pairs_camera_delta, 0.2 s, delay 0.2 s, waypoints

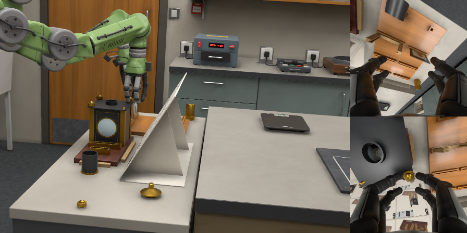R -140 -64 1729, -6 97 25, 27 -23 94, 30, tips 19 -23 147, 18 23 147, -18 22 146, -18 -22 146. L -176 -130 1956, 13 94 31, -30 -26 92, 93, tips 18 54 147, 18 -54 146, -18 -54 147, -18 54 147. Base. Camera 543, 6 -97 -25

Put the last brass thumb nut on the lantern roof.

R: position x=+1 y=-8 z=-2 grip=-2 thumb thumb_x=+0 thumb_y=+2 thumb_z=+0 index index_x=+0 index_y=-1 index_z=+0 middle middle_x=+0 middle_y=+0 middle_z=-1 ring ring_x=+0 ring_y=+0 ring_z=+1 | L: position x=+0 y=+0 z=+0 grip=+1 thumb thumb_x=+0 thumb_y=+0 thumb_z=+0 index index_x=+0 index_y=+0 index_z=+0 middle middle_x=+0 middle_y=+0 middle_z=+0 ring ring_x=+0 ring_y=+0 ring_z=+0 | base forward=+0 left=+0 turn_left=+0.0
